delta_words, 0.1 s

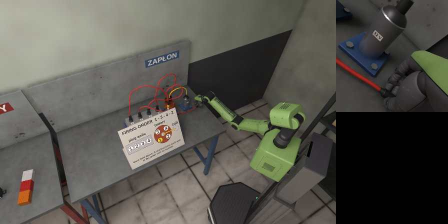R 243 1326 1255, 6 100 7, -56 -3 83, 10, tips 15 35 124, 23 60 125, 7 59 125, -10 40 61. Base. Camera 1348, -1 75 67, 100 1 0

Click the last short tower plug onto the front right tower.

R up 14 tipaway 0 close 10t502517494i499491497m499491497r500500497 B500500500
